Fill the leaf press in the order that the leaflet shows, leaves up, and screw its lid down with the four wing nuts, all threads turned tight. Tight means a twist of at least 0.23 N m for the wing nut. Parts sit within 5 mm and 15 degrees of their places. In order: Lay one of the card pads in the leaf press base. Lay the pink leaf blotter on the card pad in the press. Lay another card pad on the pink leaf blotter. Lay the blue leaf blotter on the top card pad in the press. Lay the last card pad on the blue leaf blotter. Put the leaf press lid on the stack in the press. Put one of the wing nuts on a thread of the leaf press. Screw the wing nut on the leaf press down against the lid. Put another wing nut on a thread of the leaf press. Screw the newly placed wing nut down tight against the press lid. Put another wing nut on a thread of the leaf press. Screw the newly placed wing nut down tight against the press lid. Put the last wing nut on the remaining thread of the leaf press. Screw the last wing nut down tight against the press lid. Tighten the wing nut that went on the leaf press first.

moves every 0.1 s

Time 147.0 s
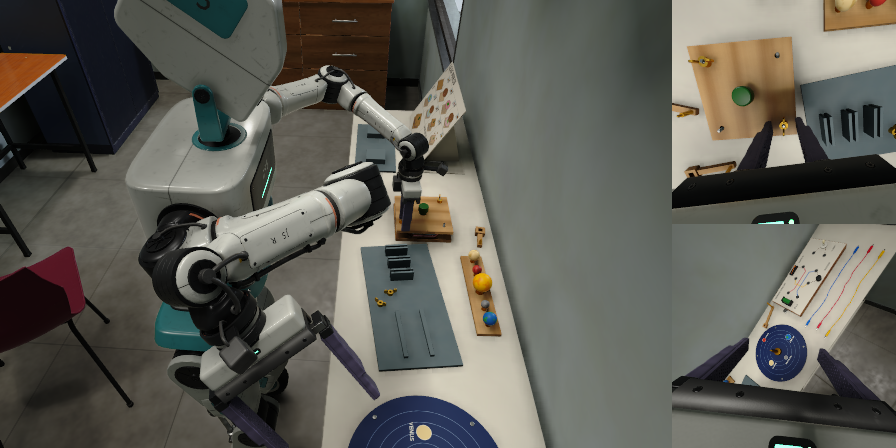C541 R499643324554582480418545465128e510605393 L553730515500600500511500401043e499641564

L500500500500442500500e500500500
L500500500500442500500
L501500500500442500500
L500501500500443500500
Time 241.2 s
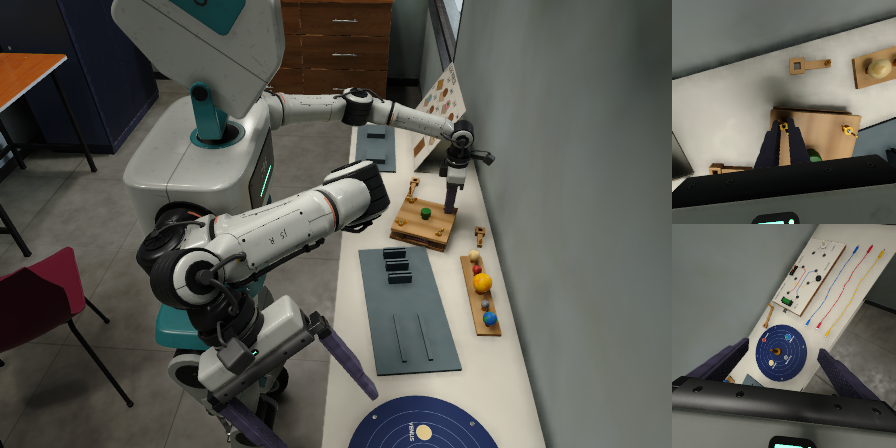C541 R499643324554582480418546465128e510605393 L589730531501600500482500402014e516647541

L498511499500506501500
L498511499500509501500
L498511499500510501500
L498511499500509501500
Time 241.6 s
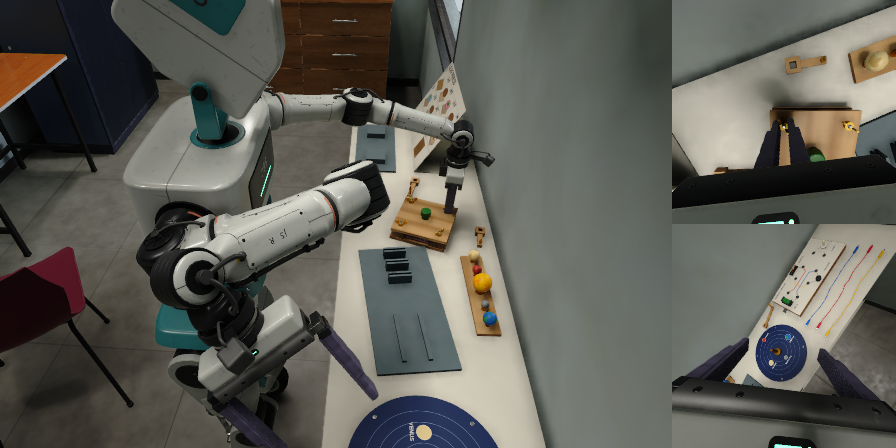C541 R499643324554582480418546465128e510605393 L589730531501600500473501404014e516647541

hold
hold
L499506499500501501500
L500501500500500500500
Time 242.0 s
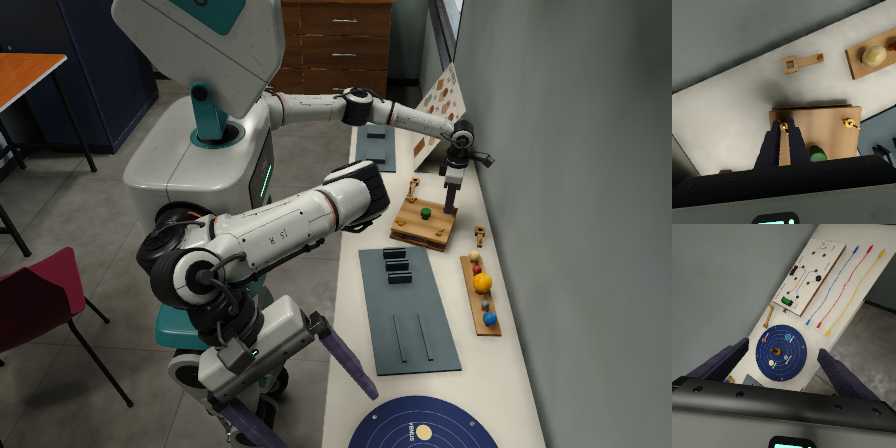C541 R499643324554582480418546465128e510605393 L589730531501600500470501405014e516647541

L500500500
hold
hold
L500500499500500500526
hold
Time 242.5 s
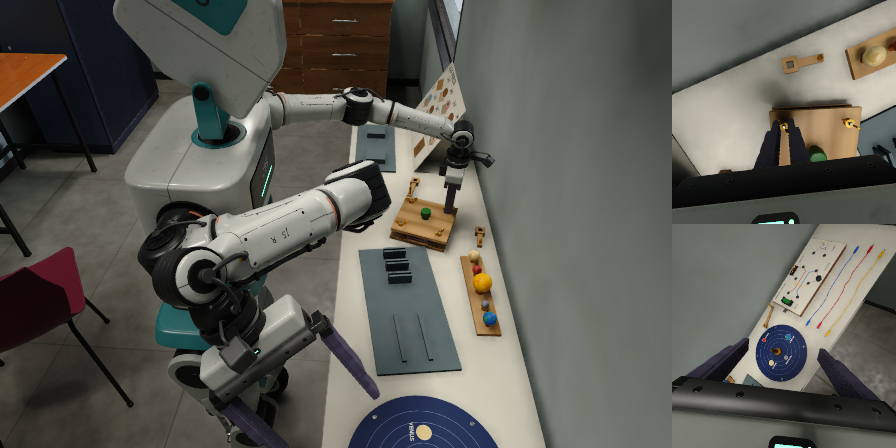C541 R500643324554582480418545465128e510604393 L589730531501600500470501405014e515647541

hold
hold
hold
hold
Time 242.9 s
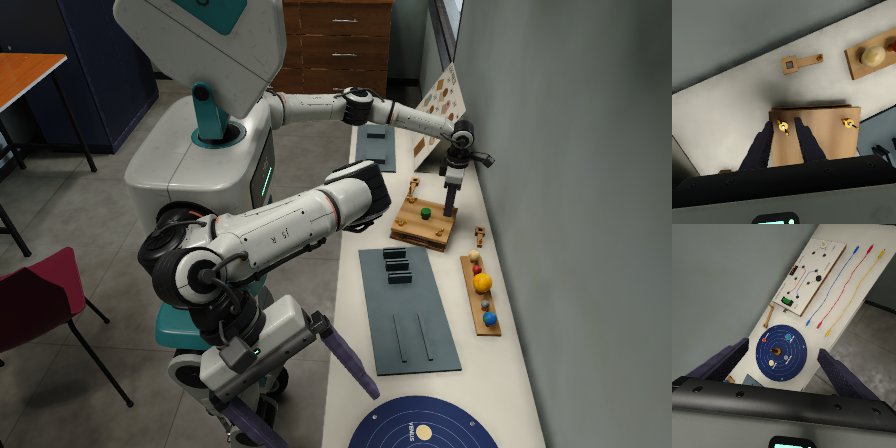C541 R499643324554582480418545465128e510604393 L589730531501600500470501405040e515647541

L500496501
L500488501
L498480503500499499500
L493475508500499496500
